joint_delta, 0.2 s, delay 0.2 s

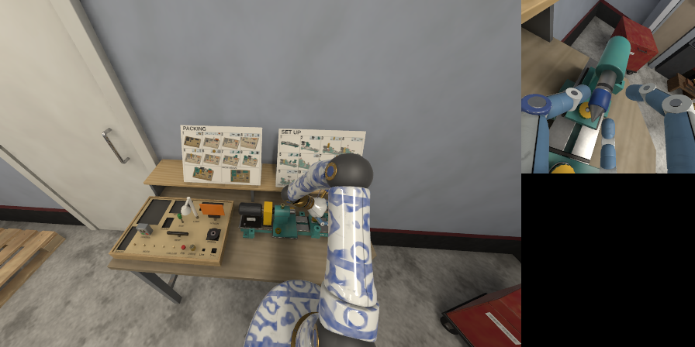R joints 7 47 20 109 -77 78 -115, 495 -146 153, 0 -86 -52, -100 0 0, 48, tips 0 -32 147, 28 16 147, -28 16 147. Torso joints 580. Base. Head 4 42. Camera 24 157 812, 74 5 -67, 7 -100 0

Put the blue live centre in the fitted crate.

R500500500500500500500487t500502500i492495500m508495500
